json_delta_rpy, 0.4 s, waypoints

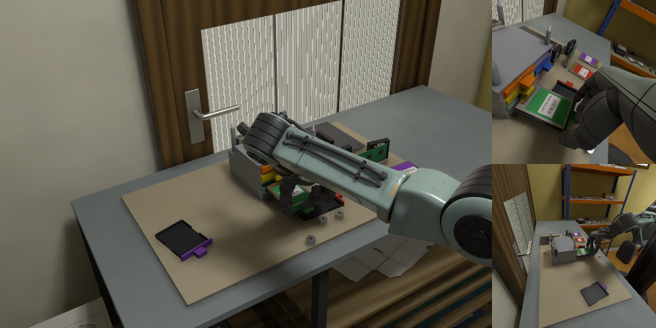R 615 175 62, 22 5 -97, 21 -98 0, 44, tips 19 13 149, 20 101 150, 7 51 137, -13 49 72. Base. Camera -113 491 654, 82 -22 -53, -29 -95 -6

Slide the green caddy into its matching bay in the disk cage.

{"arm": {"position": {"x": 10.6, "y": 2.1, "z": -1.7}, "rotation": {"roll": 0.5, "pitch": 0.1, "yaw": 0.0}, "grip": 0.25, "thumb": {"thumb_x": 3.2, "thumb_y": 36.2, "thumb_z": -6.9}, "index": {"index_x": 3.7, "index_y": -35.9, "index_z": -6.4}, "middle": {"middle_x": 0.4, "middle_y": 4.3, "middle_z": 2.9}, "ring": {"ring_x": 0.0, "ring_y": -0.6, "ring_z": 0.4}}, "base": {"forward": 0.2, "left": 0.0, "turn_left": 0.0}}
